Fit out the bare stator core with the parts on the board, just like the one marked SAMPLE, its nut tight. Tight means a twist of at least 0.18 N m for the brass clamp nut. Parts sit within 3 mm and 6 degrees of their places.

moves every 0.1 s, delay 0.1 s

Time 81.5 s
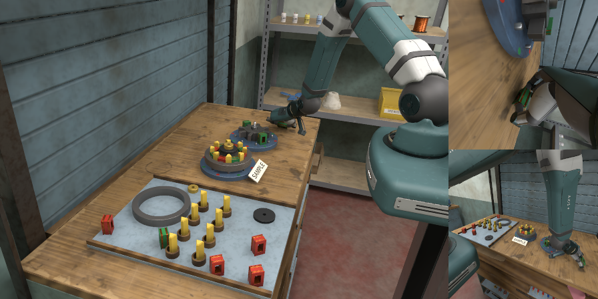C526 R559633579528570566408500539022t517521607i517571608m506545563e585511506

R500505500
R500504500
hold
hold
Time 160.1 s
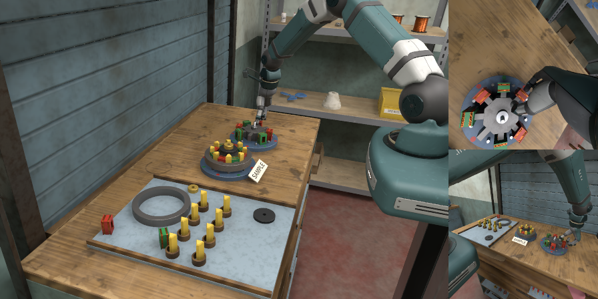C526 R534622560484583447515556582013t521528622i517569608m506544574e577510502

R490464486500485499500t497496489
R481475474500474498500t499503496
R474490464501465498500t500504498i500498499
R471499459501460498500t500504499i500499500
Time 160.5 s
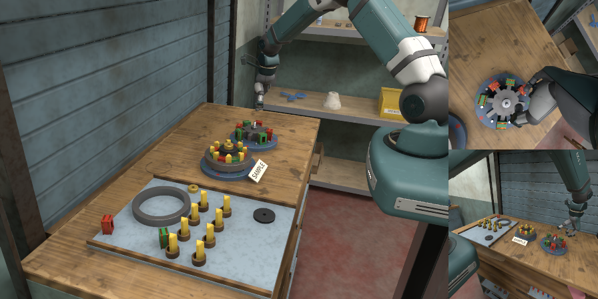C526 R530609554496583445498555584020t517521607i517569608m506544574e577503495

R471500459501459498500i500496499
R471500459501459498500t500499500i500500501
R471500458501460498500t500501500i500501500
R471500458501460498500
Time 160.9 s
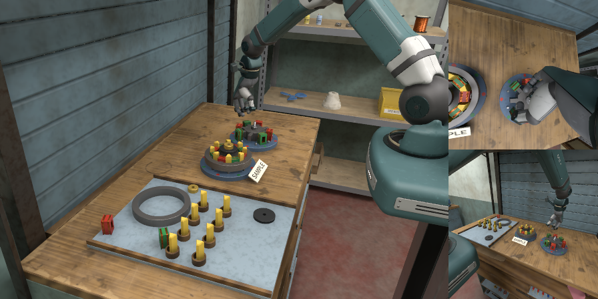C526 R519609537530584455452554569015t517525606i517567607m506544574e570501488

R471500458501460498500t500501500
R471500459501460498500
R471500458501459498500
R471500457501459498500
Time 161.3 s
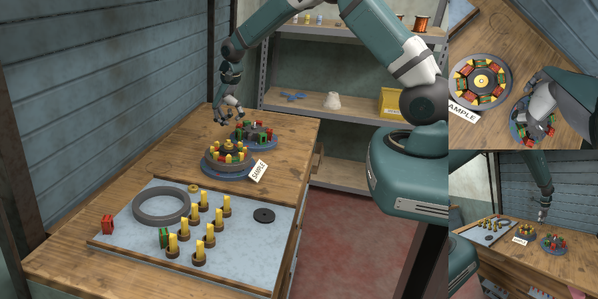C526 R508609520552584482422555531016t517525606i517569607m506544574e563500479

R471500457501460499500
R471500458501460499500
R471500458501460499500
R471500458501460499500
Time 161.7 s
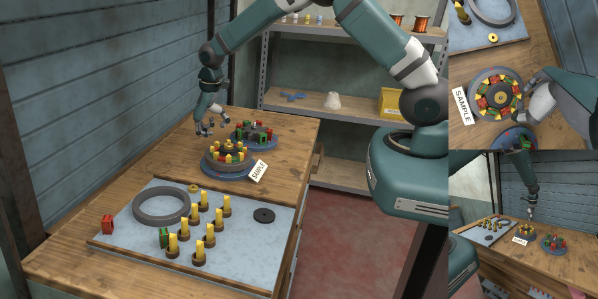C526 R496609503554582517419557482016t517525606i517569607m506544574e556501469

R472500458501460499500
R472500457501459499500
R473500457501459499500
R473500458501460499500
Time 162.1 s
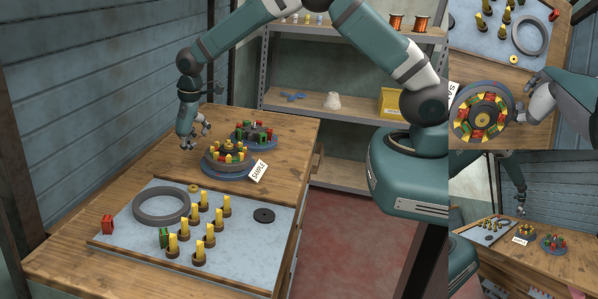C526 R483609486536581546445559441016t517525606i517569607m506544574e550504459

R472500458501460500500
R472501458501460500500
R473500458501459500500
R473500458501459500500
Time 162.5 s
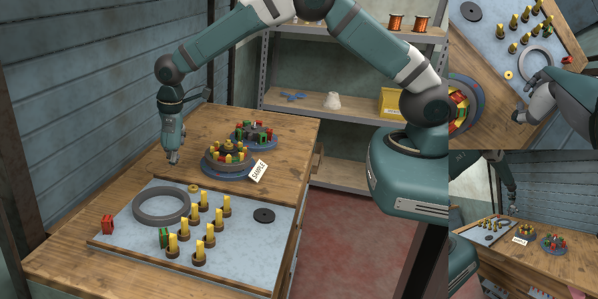C526 R470609468504580560488560421016t517525606i517569607m506544574e545507450

R473500458501460499500
R473500458501460499500
R473500459501459500500
R474500459501459500500
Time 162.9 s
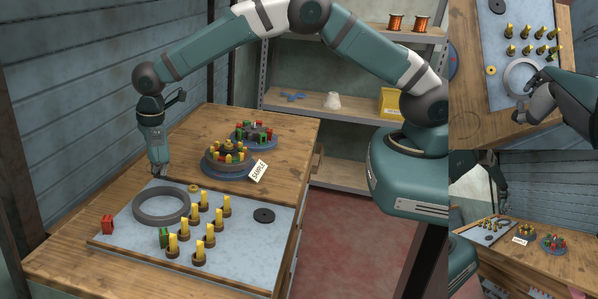C526 R457609450470579553535561429016t517525606i517569607m506544574e540513441

R474500459501459500500
R473500459501459500500
R473501460501460500500
R474504463501462501500
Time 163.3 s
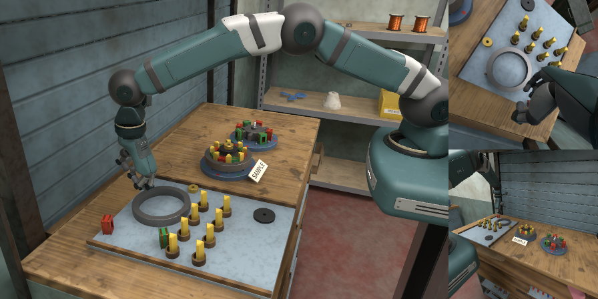C526 R445609431445579527570562463016t517525606i517569607m506544574e536522433

R477507466501466501500
R486513479500478500500
R494517491500491500500
R498511499500498501500
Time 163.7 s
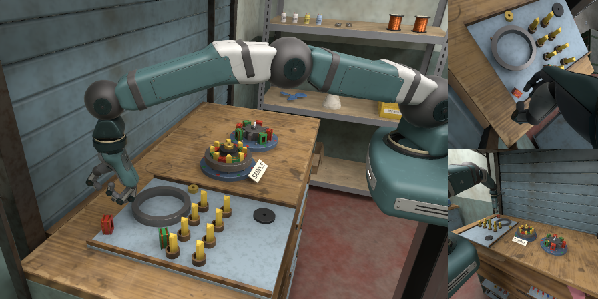C526 R436612416439579500579561499016t517525606i517569607m506544574e531537427

hold
R500500500
hold
Rt501503503
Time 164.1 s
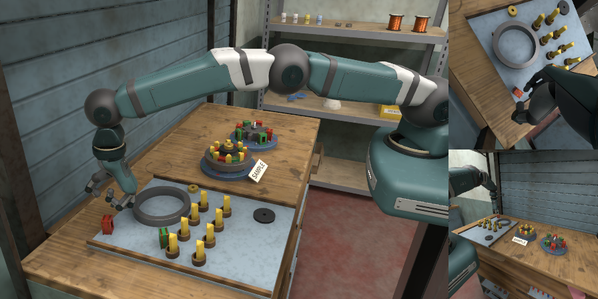C526 R435615416438578499578562501016t517525606i517569607m506544574e531539427

Rt501509505
hold
Rt500506504
Rt500502504
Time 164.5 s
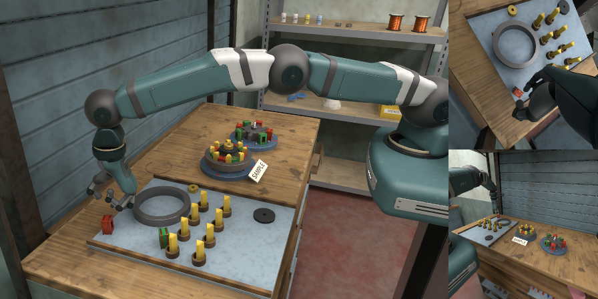C526 R435615416438578499578562500010t518532611i517569607m506544574e531539427

Rt500499504
Rt500498503
Rt500498503
Rt499498503
Rt499498503
Rt499498503
Rt499497503
Rt499497503
R500501500
R501509500
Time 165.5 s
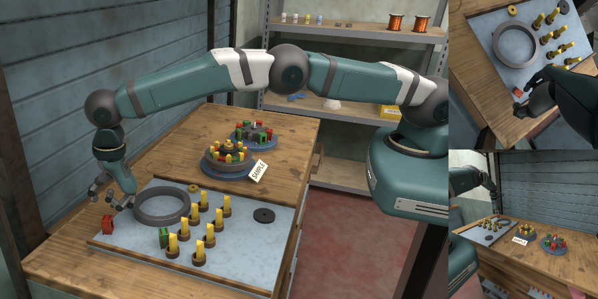C526 R435615416438578499578562500014t516527621i517569607m506544574e531539427

R501519499
R500524499
R499522499t500499500
R498516500t501500500
